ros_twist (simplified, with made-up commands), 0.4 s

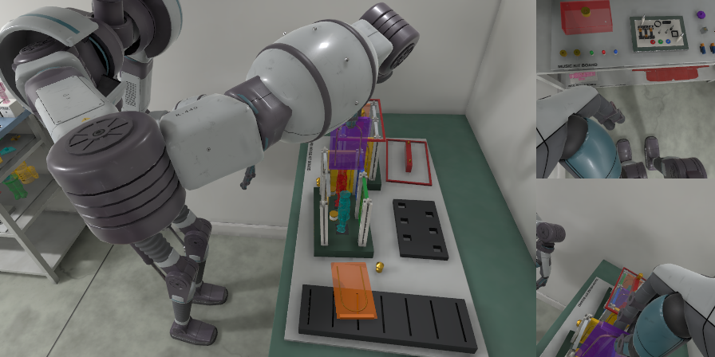R 635 -103 1192, -6 3 -100, 1 100 3, 3, tips 21 44 153, 33 66 155, 8 68 154. L 233 136 786, -56 -50 -66, -69 -15 71, 119, tips 21 14 152, 30 -130 154, 6 -130 154. Base. Camera 600 -828 1635, -17 74 -65, 98 16 -7

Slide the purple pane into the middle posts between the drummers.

right_twist: {linear: {x: 0.000, y: 0.000, z: -0.025}, angular: {x: 0.00, y: 0.00, z: 0.00}}
right_gripper: {position: 0.000}
right_thumb: {thumb_x: 0.000, thumb_y: 0.000, thumb_z: 0.000}
right_index: {index_x: 0.000, index_y: 0.000, index_z: 0.000}
right_middle: {middle_x: 0.000, middle_y: 0.000, middle_z: 0.000}
left_twist: {linear: {x: 0.000, y: 0.000, z: 0.000}, angular: {x: 0.00, y: 0.00, z: 0.00}}
left_gripper: {position: 0.119}
left_thumb: {thumb_x: 0.000, thumb_y: 0.000, thumb_z: 0.000}
left_index: {index_x: 0.000, index_y: 0.000, index_z: 0.000}
left_middle: {middle_x: 0.000, middle_y: 0.000, middle_z: 0.000}
cmd_vel: {linear: {x: 0.000, y: 0.000}, angular: {z: 0.000}}
